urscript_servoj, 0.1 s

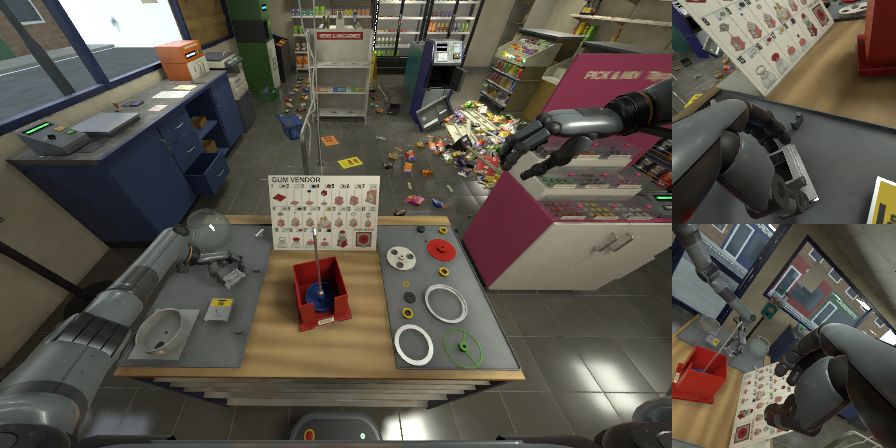R joints 31 65 15 88 122 -102 -48, 517 -360 504, 9 39 -92, 18 90 40, 33, tips 17 22 124, 26 71 125, 6 71 125, -13 40 67. L joints 29 42 -20 48 93 -67 -56, 562 377 34, -22 -26 -94, -77 64 0, 57, tips 17 -10 124, 27 -84 125, 6 -84 124, -13 -40 66. Torso joints 867. Base. Head 0 46. Camera 130 0 743, 70 0 -72, 0 -100 0
servoj([0.5460, 1.1418, 0.2640, 1.5348, 2.1363, -1.7780, -0.8383]) # right
rq_move(169) # right
set_thumb([0.017, 0.022, 0.124]) # right
set_index([0.026, 0.071, 0.125]) # right
set_middle([0.006, 0.071, 0.125]) # right
set_ring([-0.013, 0.040, 0.067]) # right
servoj([0.5029, 0.7397, -0.3462, 0.8457, 1.6233, -1.1757, -0.9691]) # left
rq_move(104) # left
set_thumb([0.017, -0.010, 0.124]) # left
set_index([0.027, -0.084, 0.125]) # left
set_middle([0.006, -0.084, 0.124]) # left
set_ring([-0.013, -0.040, 0.066]) # left
set_torso([0.867])
set_base([0.000, 0.000, 0.0000])
set_head([-0.0001, 0.8016])

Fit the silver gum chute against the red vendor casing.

servoj([0.5476, 1.1415, 0.2626, 1.5341, 2.1359, -1.7780, -0.8379]) # right
set_index([0.026, 0.072, 0.125]) # right
servoj([0.5036, 0.7393, -0.3479, 0.8432, 1.6211, -1.1752, -0.9687]) # left
rq_move(109) # left
set_thumb([0.017, -0.012, 0.124]) # left
set_index([0.027, -0.082, 0.125]) # left
set_middle([0.006, -0.082, 0.125]) # left
set_base([0.000, 0.000, -0.0004])
